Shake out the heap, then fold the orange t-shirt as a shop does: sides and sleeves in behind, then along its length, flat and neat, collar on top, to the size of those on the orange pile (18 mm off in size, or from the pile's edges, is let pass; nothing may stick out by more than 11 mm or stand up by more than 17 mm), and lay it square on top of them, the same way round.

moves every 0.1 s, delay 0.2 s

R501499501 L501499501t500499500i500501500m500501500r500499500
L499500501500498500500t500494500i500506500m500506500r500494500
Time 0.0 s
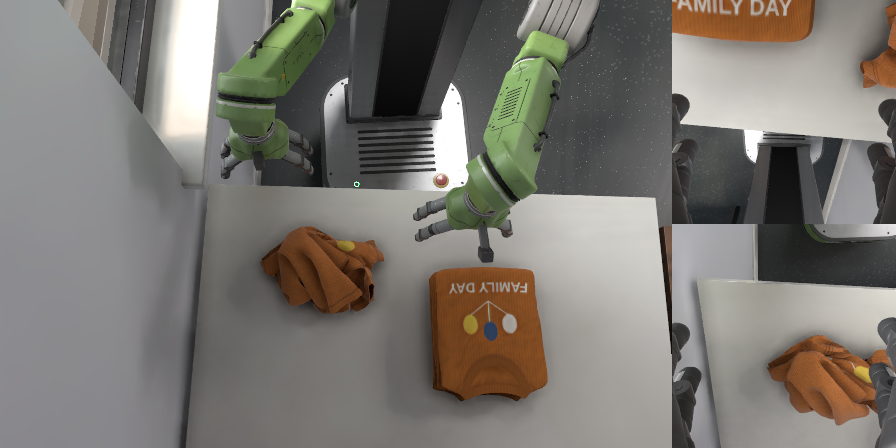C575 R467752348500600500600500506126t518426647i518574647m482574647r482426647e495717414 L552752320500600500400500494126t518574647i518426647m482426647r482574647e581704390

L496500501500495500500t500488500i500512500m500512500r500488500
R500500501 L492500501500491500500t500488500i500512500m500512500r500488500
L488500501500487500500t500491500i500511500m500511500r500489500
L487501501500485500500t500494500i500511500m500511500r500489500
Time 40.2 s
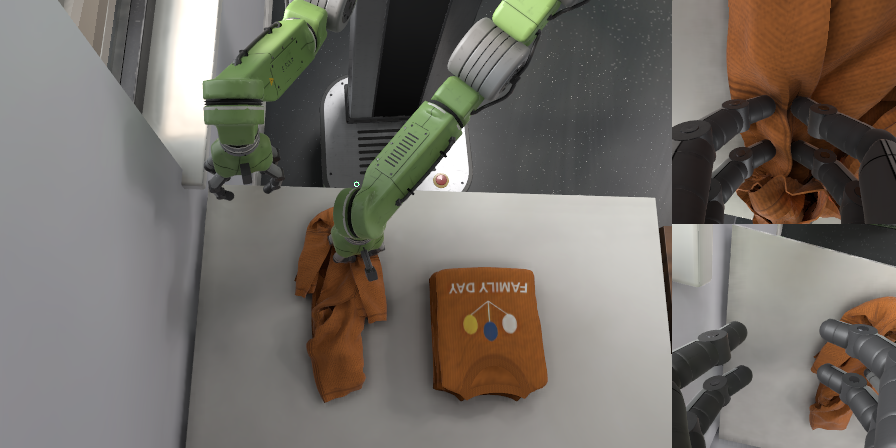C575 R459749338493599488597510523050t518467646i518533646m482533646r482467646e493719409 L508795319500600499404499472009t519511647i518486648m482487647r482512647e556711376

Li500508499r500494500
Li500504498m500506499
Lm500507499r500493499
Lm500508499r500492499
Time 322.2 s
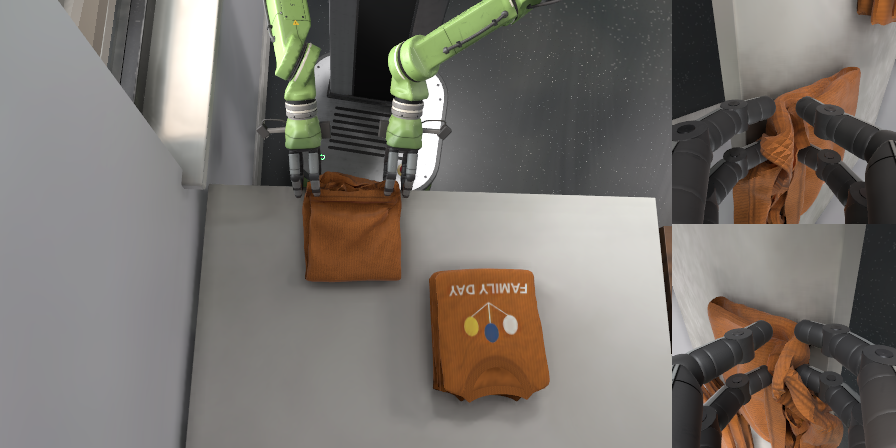C575 R484793349506564424501576564010t519487646i518513645m482513645r482487645e465738471 L528793350492564424499423436012t519515646i518487646m482484646r482515646e596740440

R500500501 L500500501r500501500
Lm500501500
Lr500499500
hold
hold
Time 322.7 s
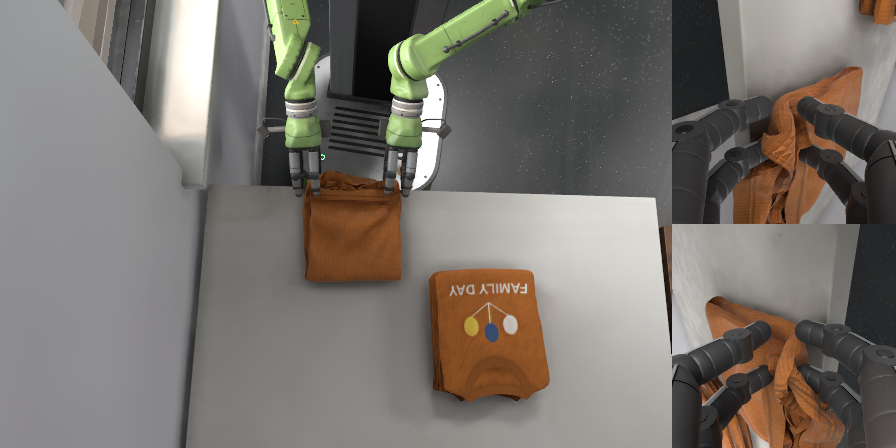C575 R483793350506564424501576564015t519484646i518516646m482516647r482484647e465738472 L528793351492564424499423436016t519516647i518484647m482484647r482516647e597740439

R500499499t500504501i500496501m500494500r500505500 L500500499t500494500i500505500m500506500r500494500
R501499497 L500499497
R500499496t500504500i500496500r500505499 L500499496t500494500i500505500m500506500r500494500
R500499496t500506500i500494500m500494500r500506500 L500499496t500494500i500506500m500507499r500493499
Rt500506500i500494500m500493500r500506500 Lt500494500i500506500m500507499r500493499
R500500498m500493499 L500499498t500494500i500506500m500507499r500492499
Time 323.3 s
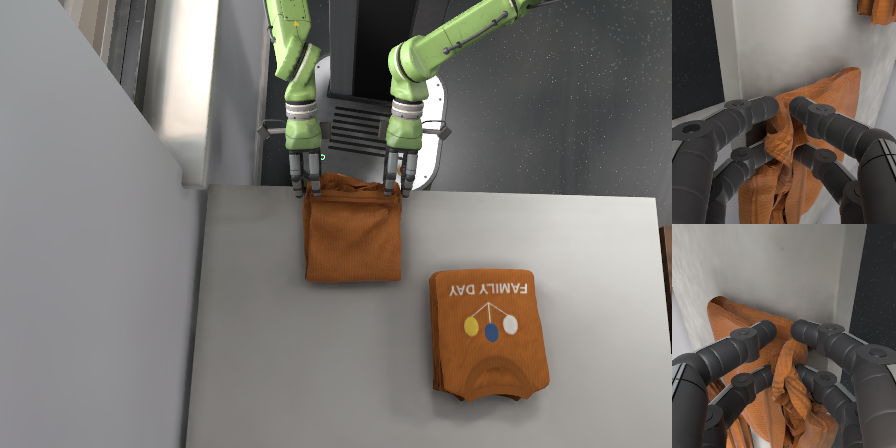C575 R484793348506564424501576564007t519489647i518512647m482511647r482488647e465738471 L528793349492564424499423436004t519509647i518489647m482488648r482512648e596740440

R500500499t500506499i500494499m500491498r500507499 Lt500494500i500506500m500508499r500492499
Rt500506500i500494500m500490498r500508499 Lt500494499i500507499m500508498r500491498
Ri500494499m500495498r500504498 Lt500496499i500506499m500505498r500494498
Rt500505499i500493499r500504498 Lt500490495i500513493m500515493r500485493
